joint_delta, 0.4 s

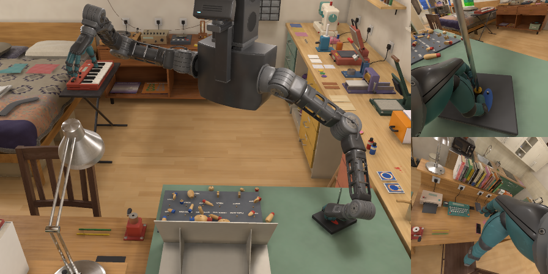R joints 107 79 -66 103 -93 95 -156, 477 -433 609, 0 0 -100, 100 0 0, 96, tips 15 -12 123, 21 106 124, 4 106 125, -13 107 122. L joints -31 58 9 69 92 -97 -115, 125 583 17, -43 1 -90, 2 100 0, 12, tips 17 -28 106, 17 -66 107, 7 -44 74, -10 -40 66. Torso joints 759. Base. Camera 1475 755 1186, -73 -45 -52, -52 85 0

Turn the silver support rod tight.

L499511481526477495464493t500497500i501509501m500500500r500500500 B500500500
